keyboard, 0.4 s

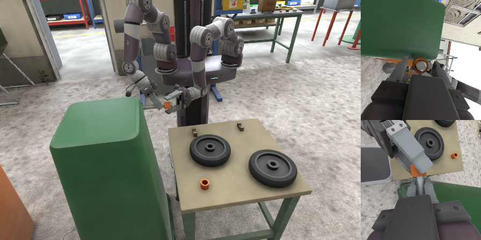R -116 561 893, 54 80 -24, 14 -37 -92, 21. L -77 560 900, -74 0 -67, 1 -100 -1, 66. Base. Camera 769, -2 59 81, 100 3 0

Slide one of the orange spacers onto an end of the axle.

R> a24 s4 x21 L> d16 w5 e1
